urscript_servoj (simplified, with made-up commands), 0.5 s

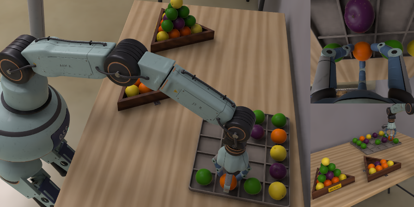R joints 9 61 45 2 65 24, 658 -105 44, 0 0 -100, 84 -54 0, 47, tips 0 -30 146, 28 16 146, -27 16 146. Torso joints 263. Base. Camera 614 -895 1113, -17 69 -70, 97 24 0
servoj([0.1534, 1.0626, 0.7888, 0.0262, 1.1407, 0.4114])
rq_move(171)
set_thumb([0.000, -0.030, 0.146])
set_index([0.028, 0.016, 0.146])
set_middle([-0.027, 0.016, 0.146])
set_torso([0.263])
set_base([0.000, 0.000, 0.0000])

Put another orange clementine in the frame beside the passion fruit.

servoj([0.1539, 1.0444, 0.7921, 0.0261, 1.1551, 0.4114])
rq_move(200)
set_thumb([0.000, -0.021, 0.143])
set_index([0.017, 0.010, 0.143])
set_middle([-0.016, 0.009, 0.142])
